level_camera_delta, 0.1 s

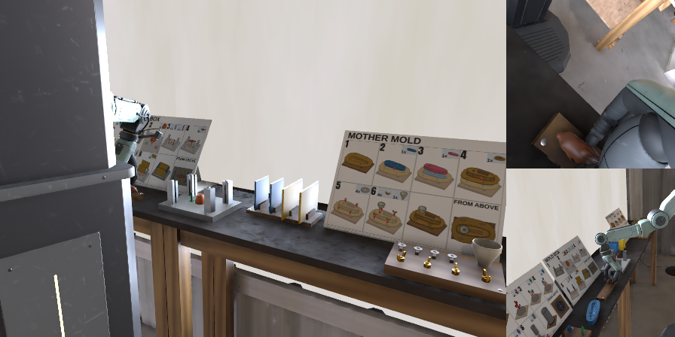R -443 358 1207, 0 94 35, -49 31 -82, 11, tips 19 35 149, 21 77 150, 8 52 89, -13 48 79. Base. Camera 402, 0 23 97, 100 -1 0

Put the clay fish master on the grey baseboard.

R501502502500500500489t501512497i501491497m500500496r500500497 B500500500
